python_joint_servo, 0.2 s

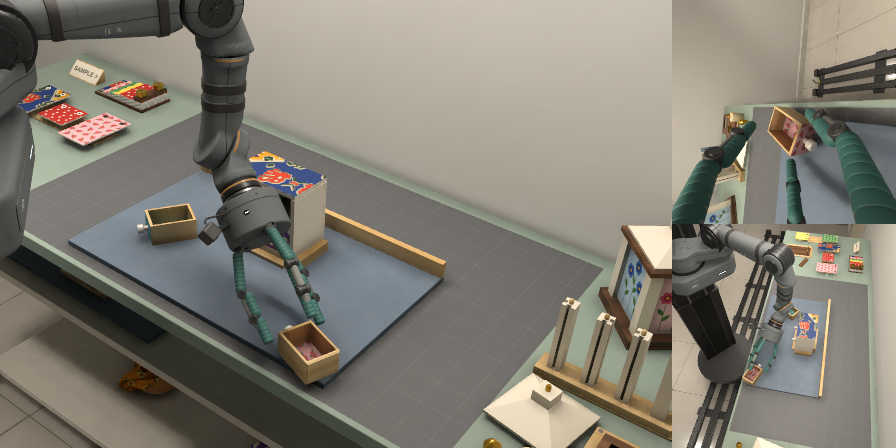R joints -67 49 81 103 102 -64 -128, 502 11 68, 28 -76 -58, -91 -3 -41, 86. Torso joints 906. Base. Camera 307 -931 864, 21 81 -54, 97 -22 5
arm.servo_j([-1.163, 0.858, 1.413, 1.791, 1.779, -1.118, -2.238])
arm.gripper.move(0.086)
torso.move(0.906)
base.move(0.000, 0.000, 0.000)

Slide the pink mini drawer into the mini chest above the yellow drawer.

arm.servo_j([-1.143, 0.861, 1.443, 1.770, 1.744, -1.111, -2.225])
